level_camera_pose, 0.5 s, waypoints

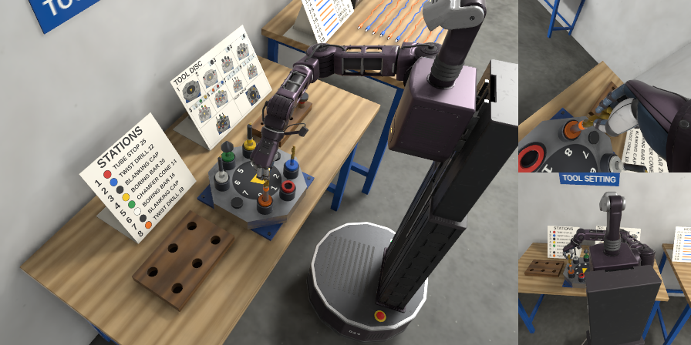R 30 974 748, 0 100 0, -47 0 -88, 10, tips 12 25 104, 20 47 106, 5 49 105, -9 36 47, -18 35 43. Base. Camera 1997, 1 79 61, 100 -1 0
R507743437500600500453500412010t500500500i500500500m500500500r500500500l500500500 B500500500

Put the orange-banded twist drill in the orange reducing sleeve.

R507747437500600500453500412000t502512497i499493498m500494497l500499500
